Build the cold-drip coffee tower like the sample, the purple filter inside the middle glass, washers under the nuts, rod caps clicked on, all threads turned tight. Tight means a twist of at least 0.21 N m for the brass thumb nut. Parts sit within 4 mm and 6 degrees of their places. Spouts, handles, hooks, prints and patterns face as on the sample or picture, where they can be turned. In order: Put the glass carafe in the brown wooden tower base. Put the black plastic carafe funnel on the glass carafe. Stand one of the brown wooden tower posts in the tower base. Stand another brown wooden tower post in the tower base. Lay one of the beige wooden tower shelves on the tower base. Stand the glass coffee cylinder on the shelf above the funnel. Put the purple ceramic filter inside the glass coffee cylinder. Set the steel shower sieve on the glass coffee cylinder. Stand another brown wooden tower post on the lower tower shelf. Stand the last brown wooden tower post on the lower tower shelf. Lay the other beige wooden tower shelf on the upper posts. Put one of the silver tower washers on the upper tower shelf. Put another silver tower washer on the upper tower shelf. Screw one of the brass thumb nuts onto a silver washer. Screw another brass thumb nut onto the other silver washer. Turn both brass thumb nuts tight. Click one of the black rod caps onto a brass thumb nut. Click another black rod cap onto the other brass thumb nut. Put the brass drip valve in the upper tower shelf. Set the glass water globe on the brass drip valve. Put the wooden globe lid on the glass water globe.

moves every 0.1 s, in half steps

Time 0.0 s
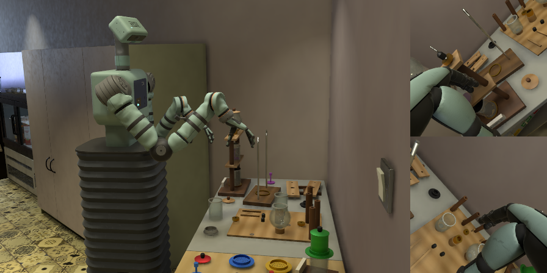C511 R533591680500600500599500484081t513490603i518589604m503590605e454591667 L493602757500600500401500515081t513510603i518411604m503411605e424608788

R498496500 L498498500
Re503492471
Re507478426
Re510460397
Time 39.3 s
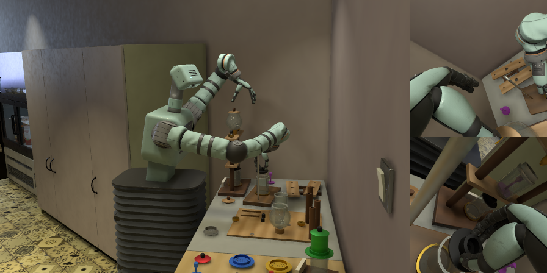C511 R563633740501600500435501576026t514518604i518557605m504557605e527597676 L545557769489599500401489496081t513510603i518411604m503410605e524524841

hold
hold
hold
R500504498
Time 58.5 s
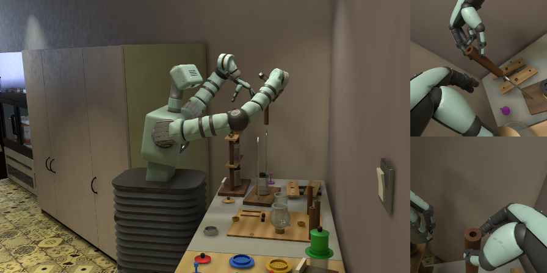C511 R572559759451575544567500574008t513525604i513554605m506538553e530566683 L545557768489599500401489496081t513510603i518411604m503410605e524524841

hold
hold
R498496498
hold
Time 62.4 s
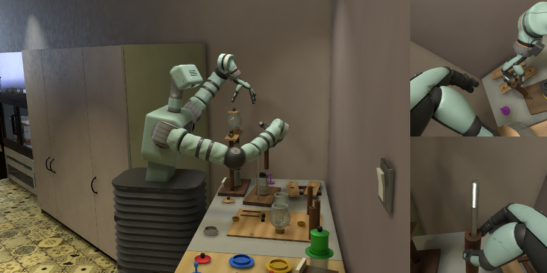C511 R572616759451575545567500574008t512525604i513554605m506538553e525605676 L545557768489599500401489496081t513510603i518411604m503410605e524524841

R498580500
R498578500
R496564499
R496548499
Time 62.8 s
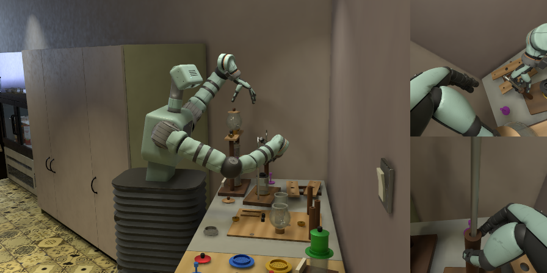C511 R572633759451575545567500575008t512525604i513554605m506538553e522614677 L545557768489599500401489496081t513510603i518411604m503410605e524524841

R498532498
R498520500
R498508500
hold
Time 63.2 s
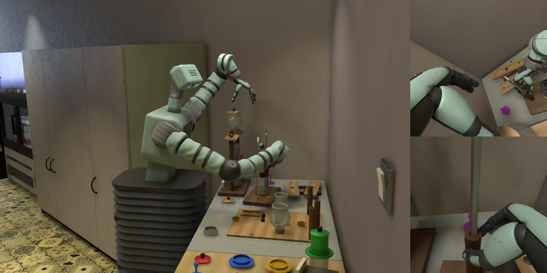C511 R572639759451575545567500574008t513526604i513554605m506538553e520617678 L545557768489599500401489496081t513510603i518411604m503410605e524524841

hold
Rt499505499i501494499
R498496500t500502500i501498500
Rt500499500i500501500
R498492498t500499500
R504482491t500498500i499502500
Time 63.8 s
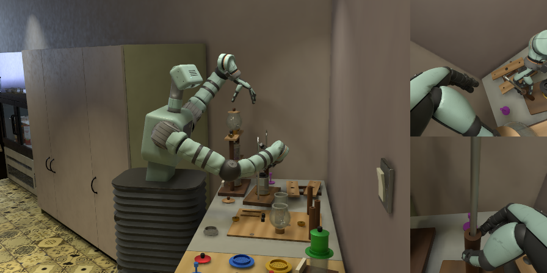C511 R572638759451575544567500574010t513524604i513556605m506537553e521617678 L545557768489599500401489496081t513510603i518411604m503410605e524524841

R513470483t500498500i500502500
R522460478500502500500t500495500i500505500m500500501
R527456471500504500500t500495500m500499505
R533452459498508498500t500495500i500504500m500500505
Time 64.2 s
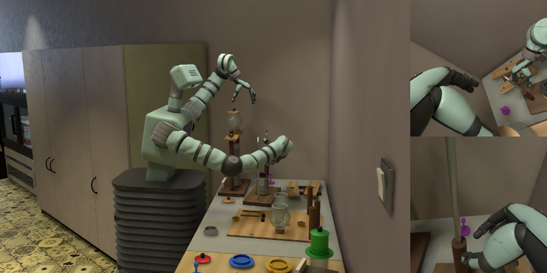C511 R577631754451575545568500574016t513520604i513560605m506537555e523611677 L545557768489599500401489496081t513510603i518411604m503410605e524524841

R537450447495514497500m500500505
R542456429495520495500m500500505
R544464415495522495500
R542476405495522495500
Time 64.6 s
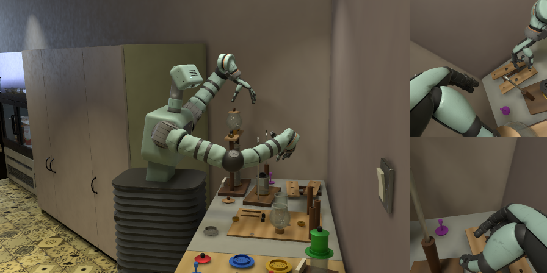C511 R587622740460578548577500564020t512517604i513562605m506537561e523604670 L545557768489599500401489496081t513510603i518411604m503410605e524524841

R539484402495522495500m500500501
R535488400493524495500
R531490399493524497500
R528492397493524497500
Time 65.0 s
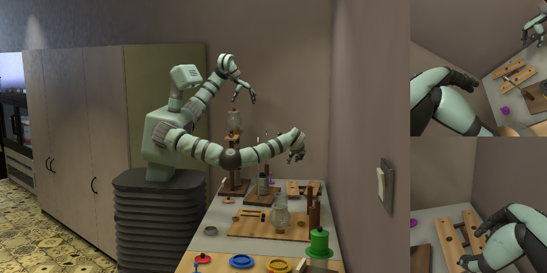C511 R596620718471581551587500549020t512517604i513562605m506537562e521601662 L545557768489599500401489496081t513510603i518411604m503410605e524524841

R526496396493524497500
R522498396491522497500
R518500397491522497500
R513504404493522497500
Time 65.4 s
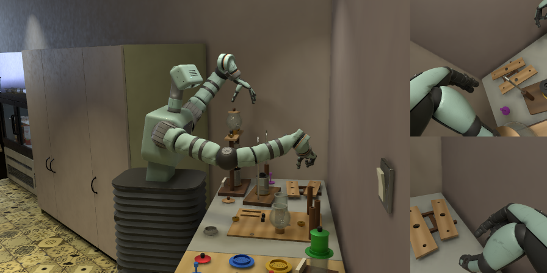C511 R602620694482584551594500533020t512517604i513562605m506537562e517598655 L545557768489599500401489496081t513510603i518411604m503410605e524524841

R509512417493520497500
R507522438493516497500
R503528459496514499500
R500532480496510499500
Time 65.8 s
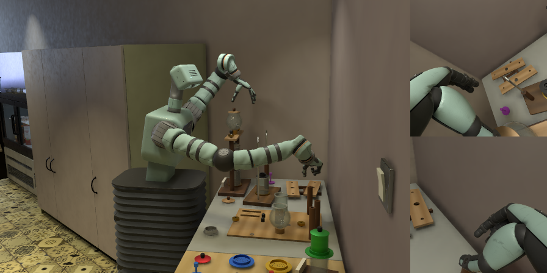C511 R605625680489586550598500521020t512517604i513562605m506537562e515599652 L545557768489599500401489496081t513510603i518411604m503410605e524524841

R499530494
R496514501
R496502501
hold
